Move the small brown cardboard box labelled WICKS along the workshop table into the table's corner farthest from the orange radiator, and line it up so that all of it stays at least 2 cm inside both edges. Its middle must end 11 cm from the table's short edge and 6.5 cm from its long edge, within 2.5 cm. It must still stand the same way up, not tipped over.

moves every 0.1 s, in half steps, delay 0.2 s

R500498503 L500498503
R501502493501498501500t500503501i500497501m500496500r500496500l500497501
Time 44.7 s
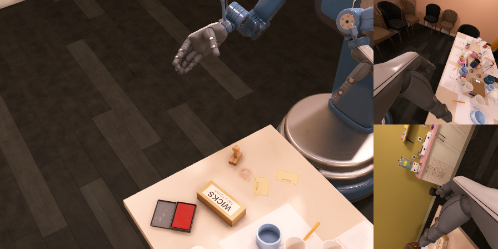C546 R493790613484498401409540514136t521485675i530648677m506649678r482650673l460647646e562853748 L619779532460572443410481539136t521515675i530352677m506351678r482350673l460353646e703687537

R504508479503496503500t500507501i500493501m500493500r500493500l500495503
R505516457507492507500t500510501i500490501m500490500r500490500l500493504
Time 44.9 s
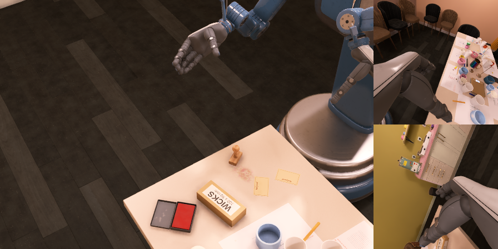C546 R493791613484498401409540514136t521485675i530648677m506649678r482650673l460647646e562853748 L619779532460572443410481539136t521515675i530352677m506351678r482350673l460353646e703687537

R506524436512488511500t500510500i500490500m500490500r500490500e473486477 L503498503
R507530423516484515500t500510500i500491500m500489500r500490500l501495503e458478477
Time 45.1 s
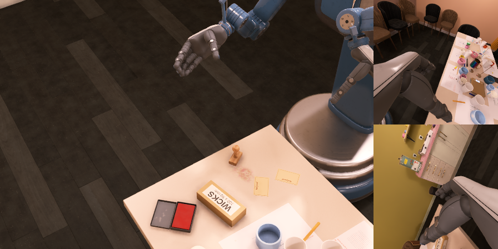C546 R494792609486500401408538513131t521490677i530642678m506644678r482644673l460643648e562853747 L619779532460572443410481539136t521515675i530352677m506351678r482350673l460353646e703687537

R507532418519480518500t500510500i500490500m500489500r500490500l501494503e450470477
R507530421522478518500t500506500i500496500m500495500r500495500l500492503e444462477 L500496503
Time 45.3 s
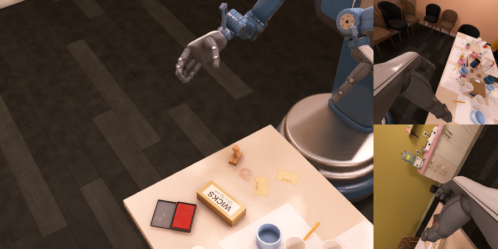C546 R494794603490503401407534511121t521495677i530637678m506638678r482639673l460640650e559852744 L619779532460572443410481539136t521515675i530352677m506351678r482350673l460353646e703687537

R507528426522478518500t500505500i500496500m500495500r500495500l500496502e440458476
R506526431523478519500t500501500i500501500m500499500r500496500l500498501
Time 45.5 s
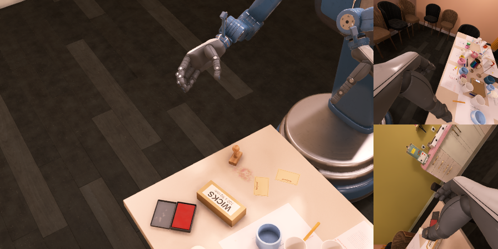C546 R496800591499511401403525504105t521503677i530629678m506630678r482631673l461635652e554849742 L619779532460572443410481539136t521515675i530352677m506351678r482350673l460353646e704687537

R504524432522478521500t500510501i500496500m500497500l500497501
R504520435520478519500t500502500i500499500r500499500l500498501
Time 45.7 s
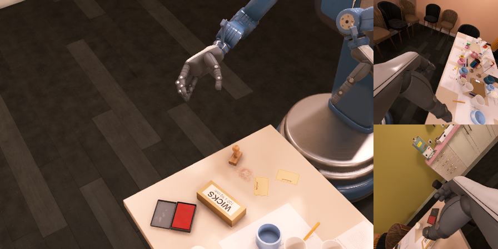C546 R497803583506519402402518498101t521505677i530628678m506628678r482628673l461632653e548844739 L619779532460572443410481539136t521515675i530352677m506351678r482350673l460353646e703687537

R504520435522478518500i500501500m500499500l500498501
R504520435523478519500t500508500i500496500m500496500e443440462
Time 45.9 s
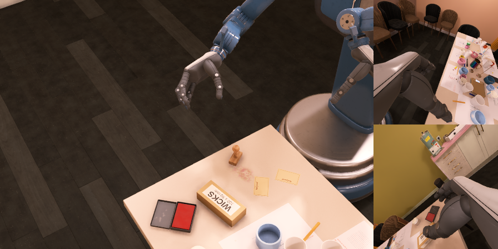C546 R498807575512527405401511490095t521510677i530627678m506627678r482626673l461630654e542840736 L619779532460572443410481539136t521515675i530352677m506351678r482350673l460353646e704687537

R506520436523478519500t500499500i500498500m500499500e447438457
R504520438523478519500e454440450
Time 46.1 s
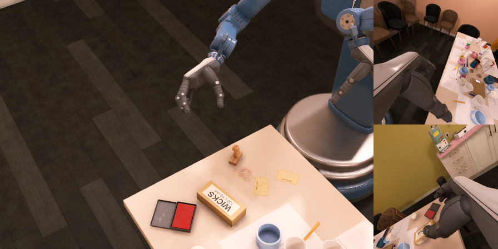C546 R499809568518536408402505482097t521508677i530628678m506626678r482626673l461629654e537835732 L619779532460572443410481539136t521515675i530352677m506351678r482350673l460353646e704687537

R506520436522478521500e459440444
R506520433522478521500m500501500e465440439
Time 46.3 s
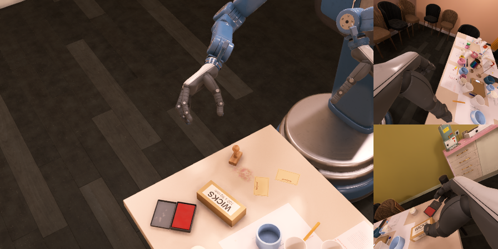C546 R500813560523545414403500474091t521511677i530625678m506624678r482626673l461628655e531828727 L619779532460572443410481539136t521515675i530352677m506351678r482350673l460353646e704687537

R506520433520480519500e470438433
R508524431522480518500e477438426
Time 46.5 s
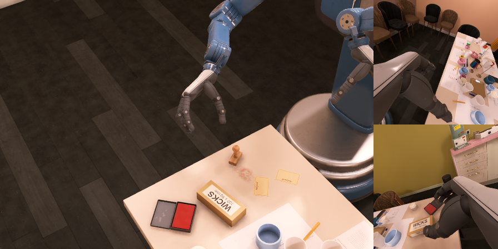C546 R501816553527553420406494465095t521508677i530625678m506625678r482626673l461628655e527822722 L619779532460572443410481539136t521515675i530352677m506351678r482350673l460353646e704687537

R508526428522478521500
R508530425522478521500
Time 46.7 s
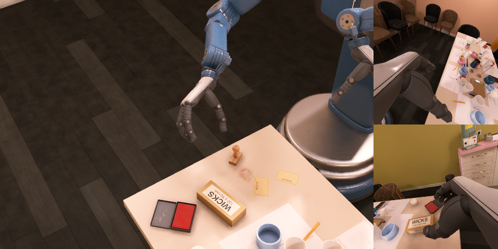C546 R502819546529561426410491457096t521508677i530625678m506625678r482626673l461628655e523815715 L619779532460572443410481539136t521515675i530352677m506351678r482350673l460353646e704687537

R510534421522480521500
R511540416520480519500
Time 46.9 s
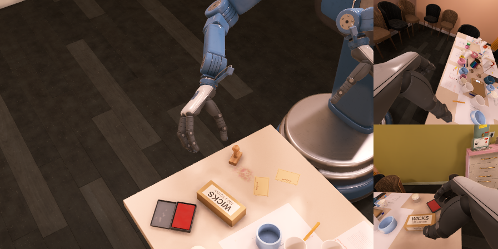C546 R503824538530569434415488448096t521508677i530625678m506625678r482626673l461628655e521809707 L619779532460572443410481539136t521515675i530352677m506351678r482350673l460353646e704687537

R512546412520482519500
R512552418515488517500
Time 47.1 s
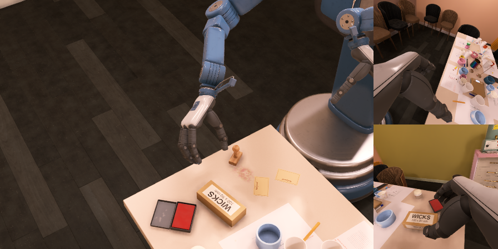C546 R504828529531576443421487440096t521508677i530625678m506625678r482626673l461628655e522802697 L619779532460572443410481539136t521515675i530352677m506351678r482350673l460353646e704687537

R513552429507494510500
R507544449503498506500
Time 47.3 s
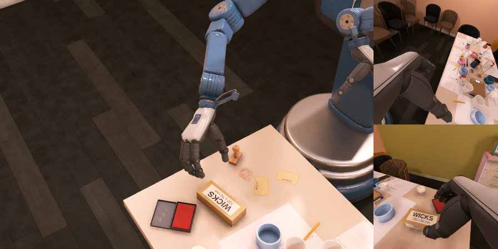C546 R505834519530582451427487433096t521508677i530625678m506625678r482626673l461628655e525797684 L619779532460572443410481539136t521515675i530352677m506351678r482350673l460353646e703687537

R506530467e534486447
R503516486e518486470
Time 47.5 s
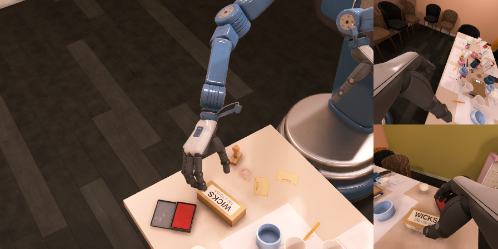C546 R507841512530584454429487431096t521508677i530625678m506625678r482626673l461628655e531794674 L619779532460572443410481539136t521515675i530352677m506351678r482350673l460353646e703687537

R500504497e511494483
R500498503e508498491
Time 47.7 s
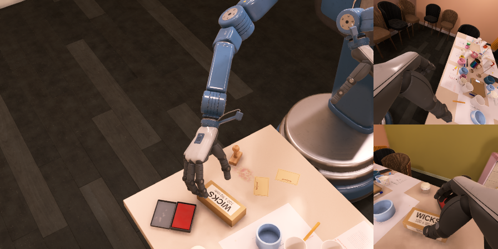C546 R507843509529584455429487430096t521508677i530625678m506625678r482626673l461628655e534793669 L619779532460572443410481539136t521515675i530352677m506351678r482350673l460353646e703686537

R503498503499502501500
hold
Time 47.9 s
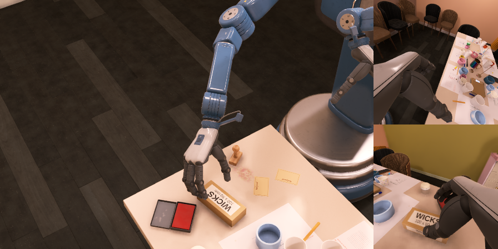C546 R507844508528584454429486431096t521508677i530625678m506625678r482626673l461628655e534792668 L619779532460572443410481539136t521515675i530352677m506351678r482350673l460353646e703686537

hold
R502496504
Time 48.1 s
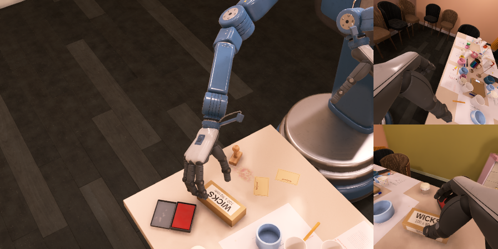C546 R507844508528584453429486432096t521508677i530625678m506625678r482626673l461628655e534792668 L619779532460572443410481539136t521515675i530352677m506351678r482350673l460353646e704687537

hold
hold
R502494507
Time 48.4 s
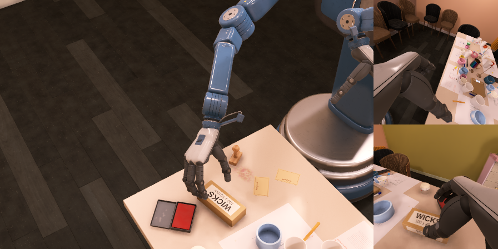C546 R507844508528584453428486432096t521508677i530625678m506625678r482626673l461628655e534792668 L619779532460572443410481539136t521515675i530352677m506351678r482350673l460353646e704687537

R503492508
hold
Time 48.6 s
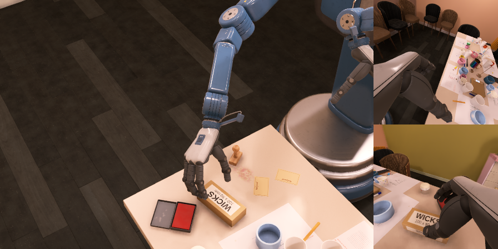C546 R507844508528584453428486432096t521508677i530625678m506625678r482626673l461628655e534792668 L619779532460572443410481539136t521515675i530352677m506351678r482350673l460353646e704687537

R503496503
hold
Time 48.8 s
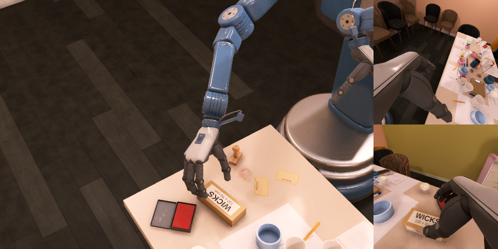C546 R507844509527584453428485432096t521508677i530625678m506625678r482626673l461628655e534793669 L619779532460572443410481539136t521515675i530352677m506351678r482350673l460353646e704687537

hold
R511508497
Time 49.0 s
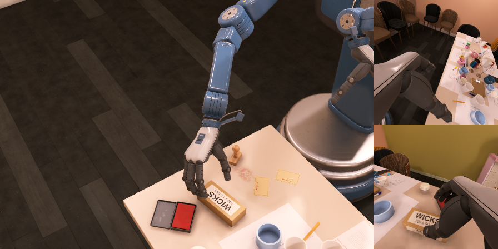C546 R507844509528584453428486432096t521508677i530625678m506625678r482626673l461628655e534793669 L619779532460572443410481539136t521515675i530352677m506351678r482350673l460353646e704687537

R520522491e518496476
R521546490500498500500e521490470
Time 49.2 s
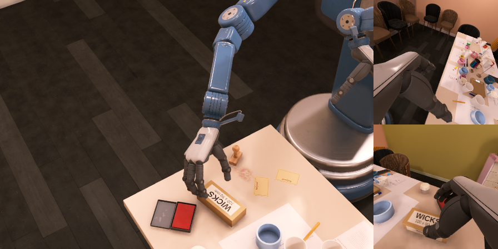C546 R507844509527584453428485432096t521508677i530625678m506625678r482626673l461628655e534793669 L619779532460572443410481539136t521515675i530352677m506351678r482350673l460353646e704687537

R515560493e525492468
R511562497e526498470
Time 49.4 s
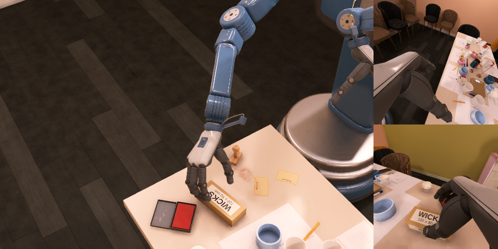C546 R510848507528584454429486431096t521508677i530625678m506625678r482626673l461628655e535793667 L619779532460572443410481539136t521515675i530352677m506351678r482350673l460353646e704687537

R503552503e525502474
R499538507e522506480
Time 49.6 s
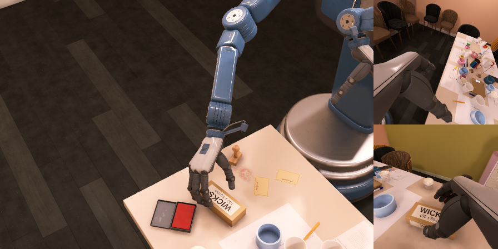C546 R511856506528584454429486431096t521508677i530625678m506625678r482626673l461628655e537792665 L619779532460572443410481539136t521515675i530352677m506351678r482350673l460353646e703686537

R503524506
R503512506
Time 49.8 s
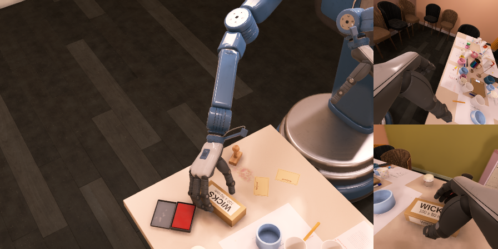C546 R511861506528584454429486431096t521508677i530625678m506625678r482626673l461628655e539792663 L619779532460572443410481539136t521515675i530352677m506351678r482350673l460353646e703687537

hold
R503498506l499501500
